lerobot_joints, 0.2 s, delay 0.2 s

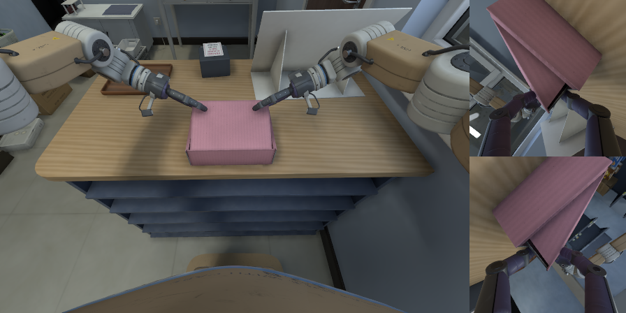R joints 91 12 -104 32 -49 72 -8, 521 -69 959, -15 88 -46, -73 21 65, 38, tips 0 -27 146, 0 28 147. L joints 91 19 -100 40 -52 66 -9, 517 95 960, -13 -88 -46, 72 24 -65, 38, tips 0 28 146, 0 -27 146. Torso joints 453. Base. Head 0 54. Camera 100 0 1311, 58 0 -82, 0 -100 0
{"right_j1.pos": 90.7, "right_j2.pos": 12.0, "right_j3.pos": -104.3, "right_j4.pos": 31.6, "right_j5.pos": -49.5, "right_j6.pos": 71.5, "right_j7.pos": -7.9, "right_grip.pos": 30, "right_thumb_x.pos": 0.0, "right_thumb_y.pos": -26.8, "right_thumb_z.pos": 145.9, "right_index_x.pos": 0.0, "right_index_y.pos": 27.7, "right_index_z.pos": 146.7, "left_j1.pos": 90.7, "left_j2.pos": 19.2, "left_j3.pos": -100.0, "left_j4.pos": 40.0, "left_j5.pos": -52.1, "left_j6.pos": 66.1, "left_j7.pos": -8.8, "left_grip.pos": 30, "left_thumb_x.pos": 0.0, "left_thumb_y.pos": 27.9, "left_thumb_z.pos": 146.0, "left_index_x.pos": 0.0, "left_index_y.pos": -26.9, "left_index_z.pos": 146.3, "t1.pos": 452.6, "forward.pos": 0.0, "left.pos": 0.0, "turn_left.pos": 0.0, "pan.pos": 0.0, "tilt.pos": 54.5}

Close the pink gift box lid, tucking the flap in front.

{"right_j1.pos": 92.2, "right_j2.pos": 15.9, "right_j3.pos": -98.9, "right_j4.pos": 40.5, "right_j5.pos": -52.2, "right_j6.pos": 59.8, "right_j7.pos": -16.2, "right_grip.pos": 18, "right_thumb_x.pos": 0.0, "right_thumb_y.pos": -27.5, "right_thumb_z.pos": 146.0, "right_index_x.pos": 0.0, "right_index_y.pos": 22.2, "right_index_z.pos": 145.7, "left_j1.pos": 91.9, "left_j2.pos": 23.0, "left_j3.pos": -95.9, "left_j4.pos": 49.3, "left_j5.pos": -52.0, "left_j6.pos": 55.1, "left_j7.pos": -14.6, "left_grip.pos": 27, "left_thumb_x.pos": 0.0, "left_thumb_y.pos": 26.7, "left_thumb_z.pos": 145.6, "left_index_x.pos": 0.0, "left_index_y.pos": -24.8, "left_index_z.pos": 145.9, "t1.pos": 452.5, "forward.pos": 0.0, "left.pos": 0.0, "turn_left.pos": 0.0, "pan.pos": 0.0, "tilt.pos": 54.5}
